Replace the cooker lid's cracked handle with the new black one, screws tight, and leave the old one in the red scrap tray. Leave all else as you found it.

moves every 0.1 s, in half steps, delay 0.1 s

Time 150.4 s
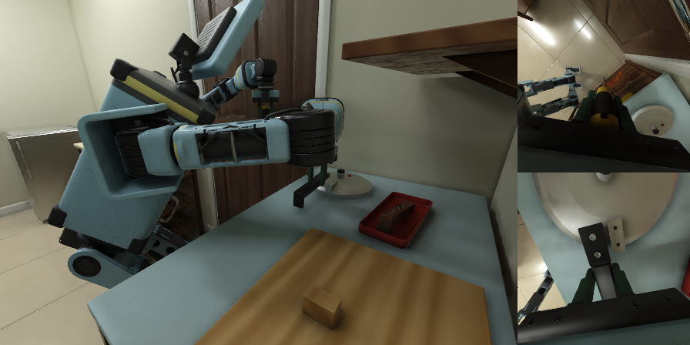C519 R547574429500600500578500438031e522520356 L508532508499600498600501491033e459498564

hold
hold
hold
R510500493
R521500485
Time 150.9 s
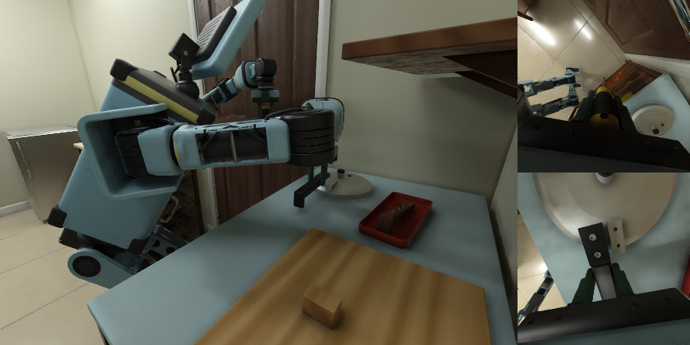C519 R547574429501600500579500438031e522520356 L508532508499600498600501491033e459498564

R526500480
R526500480498500501500
R519502484e499492498
R511506490e499494498
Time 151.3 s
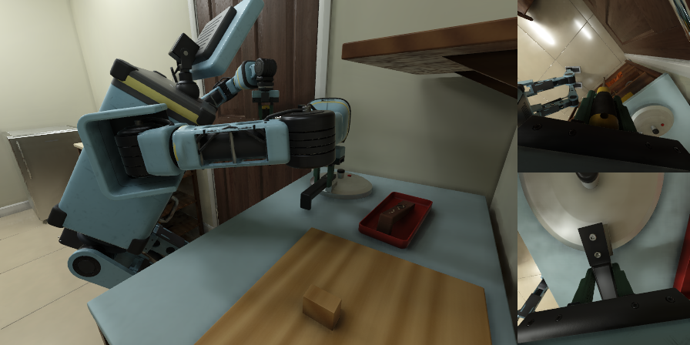C519 R552574425500600500579500438031e522520355 L508532508499600498600501491033e459498564

R504508496
R502508499
R500504500
hold
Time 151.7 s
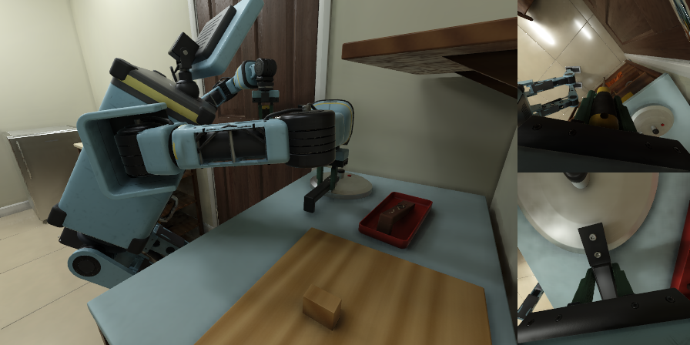C519 R554576424500600500579500438031e522520354 L508532508499600498600501491033e459497564

hold
hold
R500502500
R500504500
R500506500501502502500
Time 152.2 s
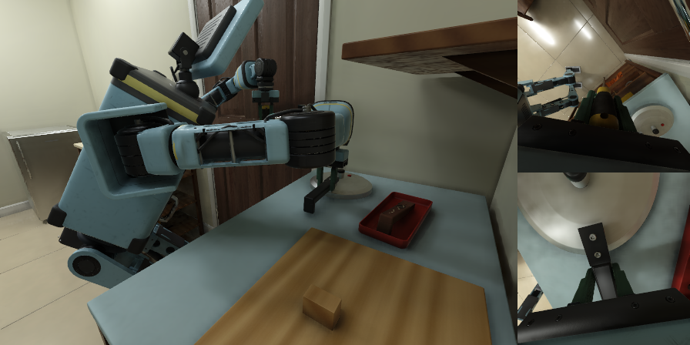C519 R554576424500600500579500438031e522520354 L508532508499600498600501491033e459497564

R500508500
R500508500
R500508500
R497508499
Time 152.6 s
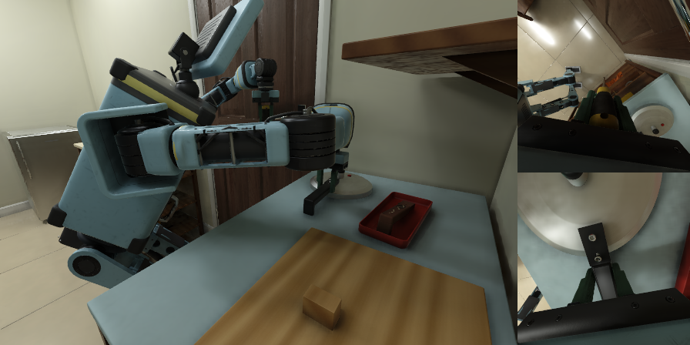C519 R554578424500600500578500437031e522522354 L508532508499600498600501491033e459497564

R500498500
R500498500
hold
hold
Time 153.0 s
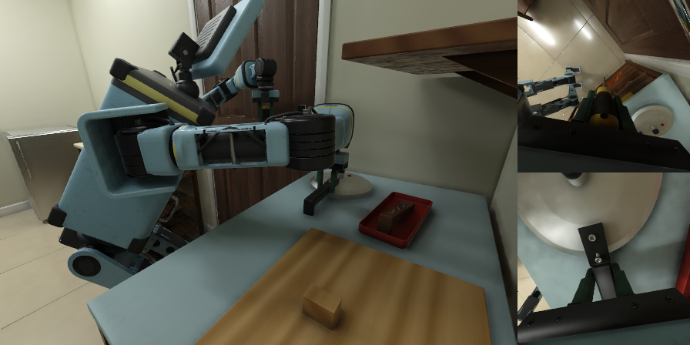C519 R554578424500600500578500437031e522522354 L508532508499600498600501491033e459497564

hold
hold
hold
hold
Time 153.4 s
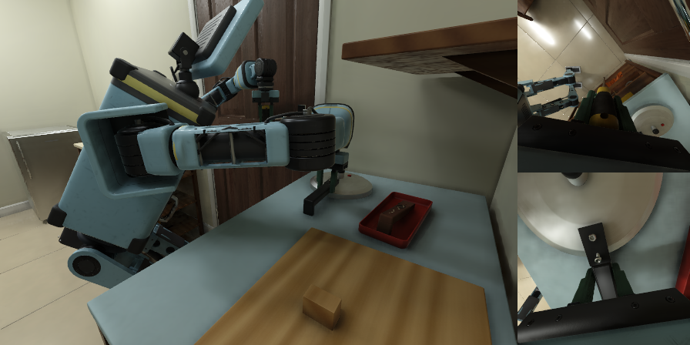C519 R554578424500600500578500438031e522522354 L508532508499600498600501491033e459497564

hold
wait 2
R497500499
hold
hold
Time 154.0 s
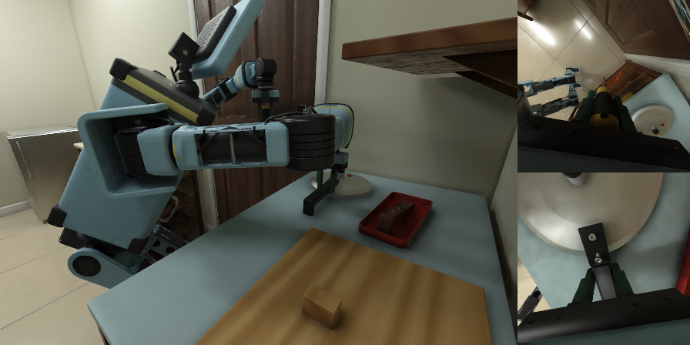C519 R553578424500600500578500437031e522522354 L508532508499600498600501491033e459497564

R499500498
hold
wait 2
R500500500500500500523
hold
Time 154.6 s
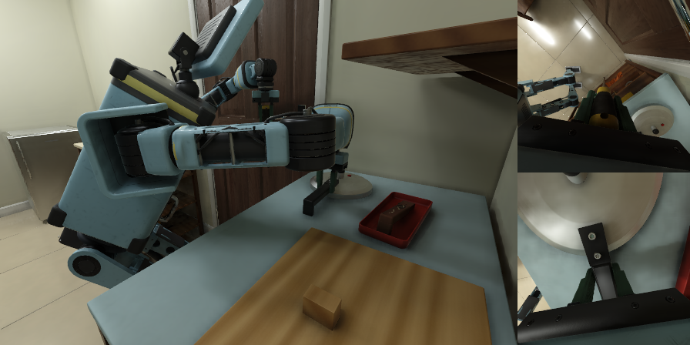C519 R553578424499600500578500437031e522522354 L508532508499600498600501491033e459497564

hold
hold
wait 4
R500494500
R500482500
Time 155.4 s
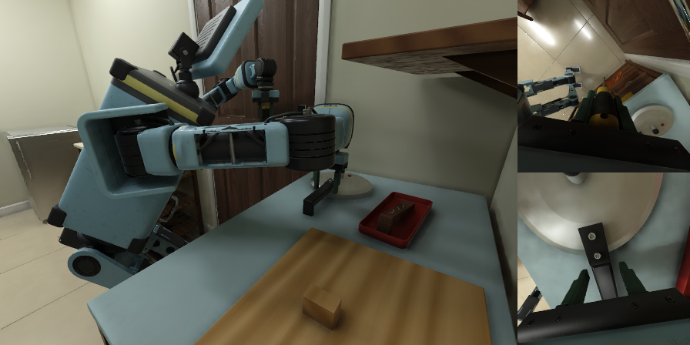C519 R553578424499600500578500437054e522522354 L508532508499600498600501491033e459497564

R500468500
R500458500
R500456500
R500462500
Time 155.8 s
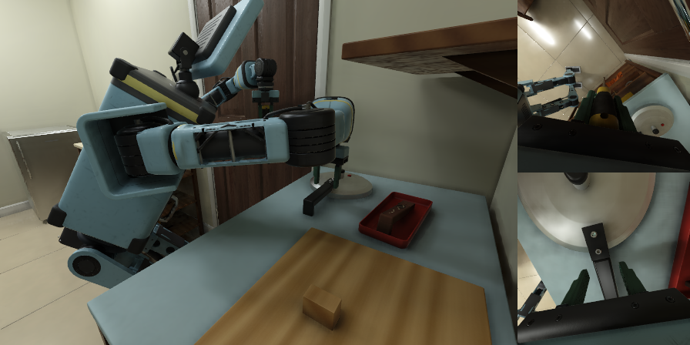C519 R553572424500600500578500437054e522519354 L508532508499600498600501491033e459497564

R500474500
hold
hold
hold
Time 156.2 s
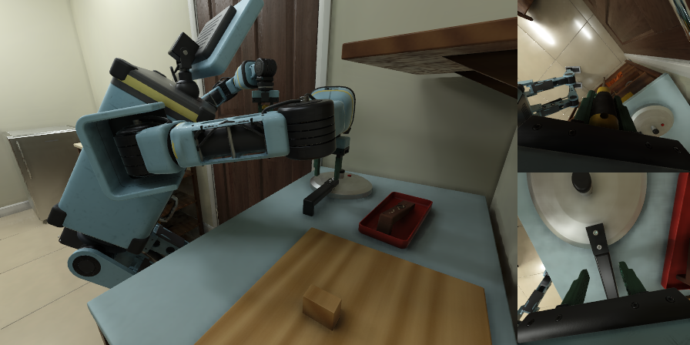C519 R553566424500600500578500438054e522516354 L508532508499600498600501491033e459497564

B499499496
B497497484
B495493467
B492490452
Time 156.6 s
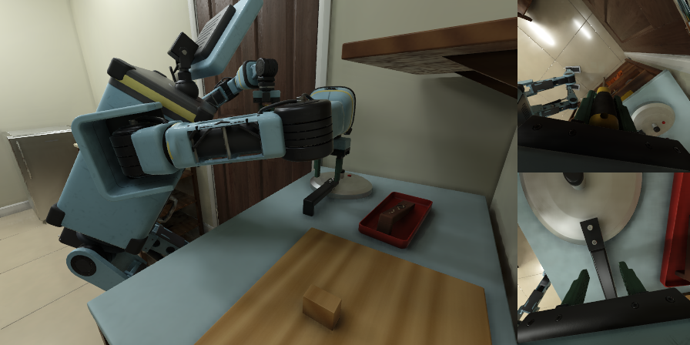C519 R553566421499600500577500436054e520516352 L509532506499600498599501489033e461497563

B490488441
B489487435
B489486434
B490487438
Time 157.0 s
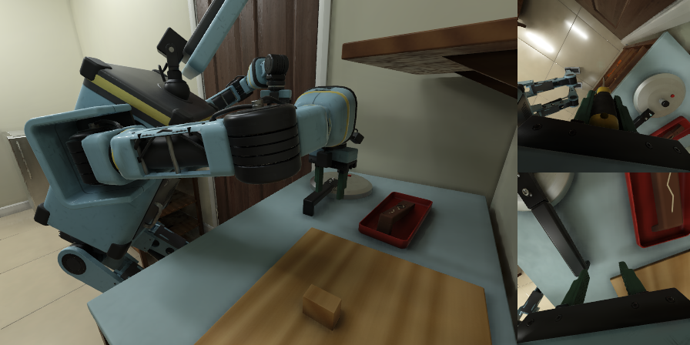C519 R544566387500600500563500422054e501516329 L518532479498600499595501470033e479497547

B491489446
B493492459
B496495475
hold
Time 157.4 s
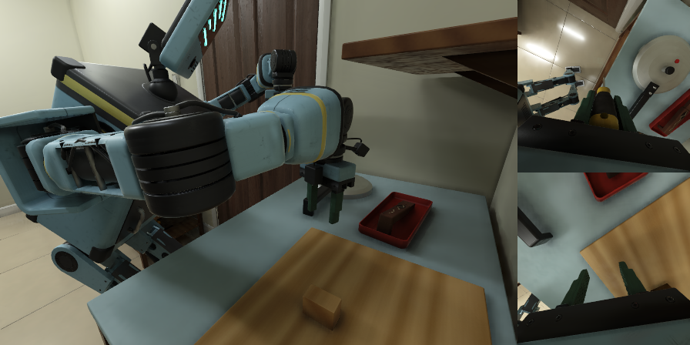C519 R533566363500600501551501414054e480516310 L521532458498600499590501456033e494497529

hold
hold
hold
hold
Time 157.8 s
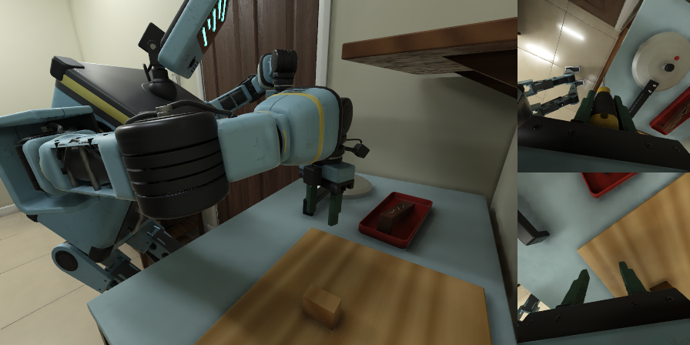C519 R533567362499600500550500414054e478516309 L521532457498600499590501456033e496497527

hold
hold
R501500520504494496500 L517500489500492500500
R501500542510488488500 L537500475500484500500
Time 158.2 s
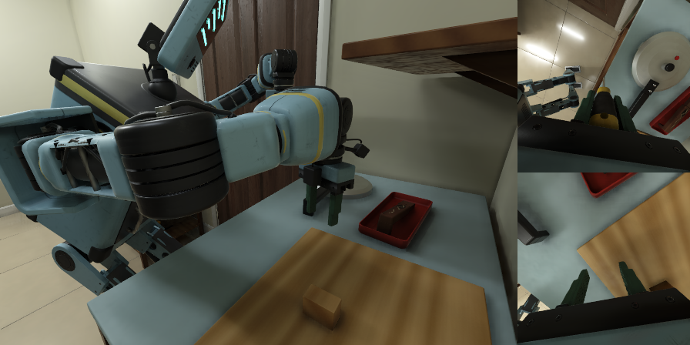C519 R533566363500600501551501414054e478516309 L522532457498600499590501456033e496497527

R501500564515484481500 L557500462500476500500
R500498580521478476500 L572498453499470498500
R500498594524474472500 L584498445501464497500
R501498600525474470500 L587502441501462497500e535484422
